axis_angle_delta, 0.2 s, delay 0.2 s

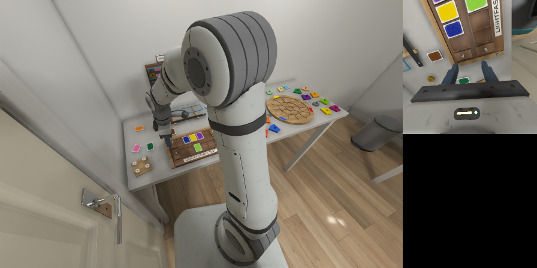R 455 219 906, 1 0 -100, -100 -2 -1, 55. Base. Camera 1 138 1444, 65 -10 -75, -15 -99 0

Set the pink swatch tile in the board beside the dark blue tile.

position: 1.9 10.9 0.0; rotation: 0.06 0.01 -1.00 9.8
